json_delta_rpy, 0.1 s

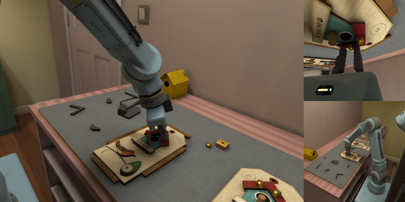R 478 -171 48, 27 -24 -93, 68 73 0, 20. Base. Camera 132 -457 332, 65 64 -40, 72 -69 7

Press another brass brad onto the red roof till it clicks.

{"arm": {"position": {"x": 0.5, "y": 1.3, "z": -0.1}, "grip": 0.39}}
